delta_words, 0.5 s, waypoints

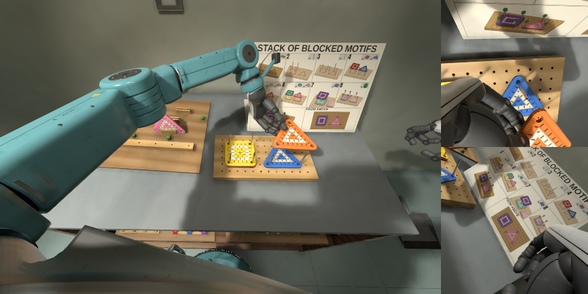R 552 400 272, -7 99 10, -50 -12 86, 9, tips 18 30 107, 18 64 107, 7 43 74. L 178 374 328, 65 21 -73, 13 -98 -16, 0, tips 15 -40 124, 24 -54 125, 6 -54 125. Base. Head 14 55. Camera 521, 0 82 57, 100 0 0

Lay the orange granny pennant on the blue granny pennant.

R up 1 tipaway 0 open 1t500500500i500500500m500500500 L right 3 down 19 near 2 tipaway 0 open 1t501482493i498509497m500509495 B500500500 E500500
